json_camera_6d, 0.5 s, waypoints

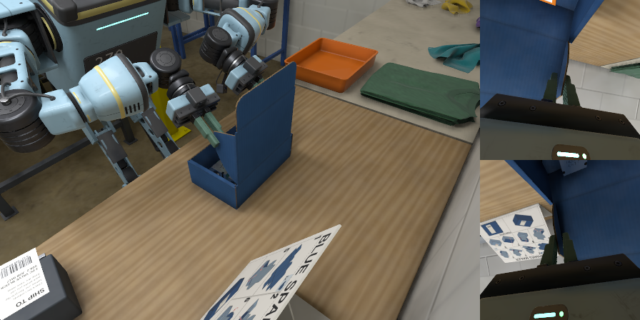R -48 -46 671, 59 79 -15, 74 -46 48, 13. L 87 -153 780, 73 69 -4, 57 -58 58, 12. Base. Camera 595, -4 -74 -68
{"right": {"position": [-0.048, -0.046, 0.671], "rotation": [-0.312, 0.401, 0.861, 0.742, -0.463, 0.485], "gripper": 0.013}, "left": {"position": [0.087, -0.153, 0.780], "rotation": [-0.379, 0.445, 0.811, 0.574, -0.575, 0.583], "gripper": 0.012}, "base": [0.000, 0.000, 0.000]}

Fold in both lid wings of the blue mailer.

{"right": {"position": [-0.047, -0.047, 0.673], "rotation": [-0.313, 0.402, 0.860, 0.742, -0.463, 0.486], "gripper": 0.012}, "left": {"position": [0.087, -0.153, 0.780], "rotation": [-0.377, 0.444, 0.812, 0.575, -0.575, 0.582], "gripper": 0.012}, "base": [0.000, 0.000, 0.000]}
